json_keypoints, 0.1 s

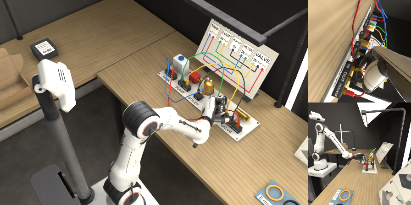R 710 83 71, 89 -26 -37, 29 96 3, 2, tips 24 50 154, 25 85 157, 9 62 103, -14 59 89, -31 56 80. Base. Camera -172 -608 1373, 36 55 -75, 81 -58 -3
{"arm": {"points": [602.8, 113.5, 115.9, 706.7, 72.2, 71.0, 713.1, 93.5, 71.7], "thumb": [23.9, 49.7, 154.3], "index": [25.2, 84.6, 156.7], "middle": [8.7, 61.8, 103.0], "ring": [-14.3, 58.7, 89.3], "little": [-31.0, 56.0, 80.4]}, "base": [0.0, 0.0, 0.000]}

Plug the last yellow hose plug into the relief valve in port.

{"arm": {"points": [603.4, 113.6, 124.1, 707.1, 71.3, 79.5, 713.4, 92.5, 79.7], "thumb": [24.1, 51.2, 154.8], "index": [25.3, 84.4, 156.7], "middle": [8.9, 61.8, 105.3], "ring": [-14.3, 57.7, 92.8], "little": [-30.1, 55.6, 83.5]}, "base": [-0.1, 0.1, 0.000]}
